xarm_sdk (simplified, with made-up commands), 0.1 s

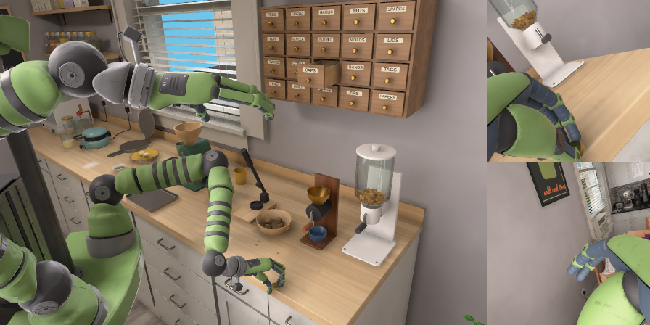R 550 -303 712, 55 57 -62, 81 -56 20, 118, tips 15 -28 141, 23 110 144, 6 110 144. L 629 5 9, 38 15 -91, -86 -31 -41, 29, tips 15 -20 147, 23 -63 144, 6 -64 144. Camera 555 -899 888, 1 91 -41, 100 -4 -7
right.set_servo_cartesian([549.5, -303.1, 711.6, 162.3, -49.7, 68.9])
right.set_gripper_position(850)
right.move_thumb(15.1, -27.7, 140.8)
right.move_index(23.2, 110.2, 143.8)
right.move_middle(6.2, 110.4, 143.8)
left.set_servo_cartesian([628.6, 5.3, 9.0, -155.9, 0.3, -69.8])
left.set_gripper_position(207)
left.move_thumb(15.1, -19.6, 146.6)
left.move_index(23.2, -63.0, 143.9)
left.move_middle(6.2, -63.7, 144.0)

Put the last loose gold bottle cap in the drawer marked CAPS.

right.set_servo_cartesian([549.5, -303.1, 711.7, 162.2, -49.7, 69.0])
left.set_servo_cartesian([631.9, 9.5, 51.0, -154.4, -1.1, -69.6])
left.set_gripper_position(99)
left.move_thumb(15.4, -22.2, 146.6)
left.move_index(22.7, -59.4, 142.9)
left.move_middle(6.2, -61.8, 143.8)
